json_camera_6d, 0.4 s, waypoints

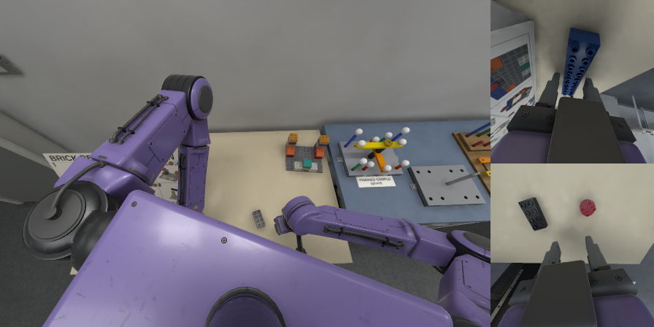R 140 217 646, 0 43 90, 97 -22 11, 50. L -254 269 684, -47 48 74, 22 88 -43, 47. Base. Head 20 64. Camera 758, 0 -43 -90
{"right": {"position": [0.140, 0.217, 0.646], "rotation": [-0.244, -0.875, 0.417, 0.970, -0.220, 0.105], "gripper": 0.050}, "left": {"position": [-0.254, 0.269, 0.684], "rotation": [0.856, 0.033, 0.516, 0.222, 0.877, -0.425], "gripper": 0.047}, "base": [0.000, 0.000, 0.000], "head": [0.351, 1.122]}

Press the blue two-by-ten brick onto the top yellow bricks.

{"right": {"position": [0.140, 0.217, 0.646], "rotation": [-0.244, -0.875, 0.417, 0.970, -0.220, 0.105], "gripper": 0.050}, "left": {"position": [-0.253, 0.265, 0.677], "rotation": [0.856, 0.034, 0.516, 0.222, 0.877, -0.425], "gripper": 0.000}, "base": [0.000, 0.000, 0.000], "head": [0.349, 1.121]}
